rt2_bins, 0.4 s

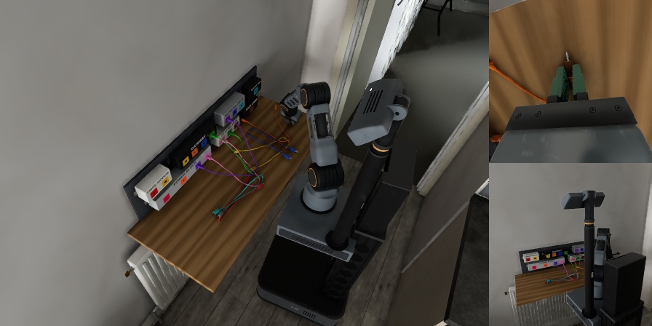R 323 -450 919, -8 -41 -91, -98 20 0, 11. Base. Camera 35 859 2099, 26 -59 -76, -92 -40 0

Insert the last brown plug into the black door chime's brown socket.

0 129 128 154 128 128 145 255 128 128 128
